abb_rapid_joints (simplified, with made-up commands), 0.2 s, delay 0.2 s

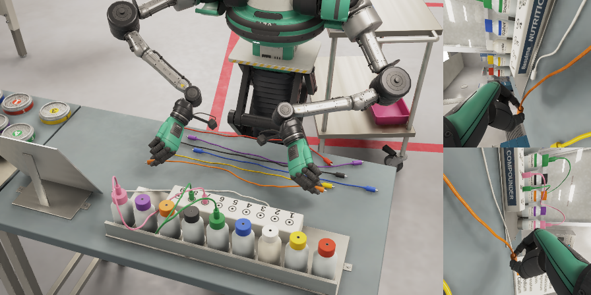R joints 81 48 -114 112 9 -77 56, 506 -227 60, 31 -64 -70, 92 38 6, 2, tips 15 35 124, 16 59 125, 7 44 63, -10 42 57, -22 42 51. L joints 42 41 -65 107 -3 -99 39, 486 254 68, 0 70 -71, -100 -1 -2, 2, tips 15 -34 124, 16 -59 126, 7 -44 65, -10 -42 58, -21 -41 53. Torso joints 335. Base. Camera 1528 374 1072, -72 -27 -64, -33 94 -3
T_ROB_R: MoveAbsJ [81.4,47.6,-113.7,112.4,8.5,-77.4,56.2], v10, fine, tool0;
T_ROB_R: g_MoveTo 1.7;
T_ROB_R: Set_thumb [15.1,34.9,124.2];
T_ROB_R: Set_index [15.7,58.8,125.3];
T_ROB_R: Set_middle [6.6,44.3,63.4];
T_ROB_R: Set_ring [-10.2,41.6,56.7];
T_ROB_R: Set_little [-21.8,41.8,51.1];
T_ROB_L: MoveAbsJ [42.5,40.7,-64.8,107.1,-3.2,-99.4,38.6], v10, fine, tool0;
T_ROB_L: g_MoveTo 2.5;
T_ROB_L: Set_thumb [15.0,-33.9,124.3];
T_ROB_L: Set_index [15.7,-58.9,125.6];
T_ROB_L: Set_middle [6.6,-43.9,65.5];
T_ROB_L: Set_ring [-10.1,-41.8,58.4];
T_ROB_L: Set_little [-21.5,-40.5,53.1];
Set_torso [335.3];
Set_base [0.0,0.0,0.0];

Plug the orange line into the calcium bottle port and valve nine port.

T_ROB_R: MoveAbsJ [80.8,53.5,-106.5,113.1,15.1,-70.8,72.0], v150, fine, tool0;
T_ROB_R: g_MoveTo 0.0;
T_ROB_R: Set_thumb [17.0,48.8,119.0];
T_ROB_R: Set_index [17.7,44.9,120.3];
T_ROB_R: Set_middle [6.6,45.2,62.9];
T_ROB_R: Set_ring [-10.5,41.9,56.7];
T_ROB_R: Set_little [-21.4,41.8,50.7];
T_ROB_L: MoveAbsJ [48.2,28.7,-55.0,99.5,5.6,-97.1,46.4], v400, fine, tool0;
T_ROB_L: g_MoveTo 0.0;
T_ROB_L: Set_thumb [16.0,-41.9,122.3];
T_ROB_L: Set_index [16.7,-52.7,123.7];
T_ROB_L: Set_middle [6.5,-44.3,64.9];
T_ROB_L: Set_ring [-10.7,-41.8,57.8];
T_ROB_L: Set_little [-21.6,-41.6,52.0];
Set_base [0.1,0.0,0.0];
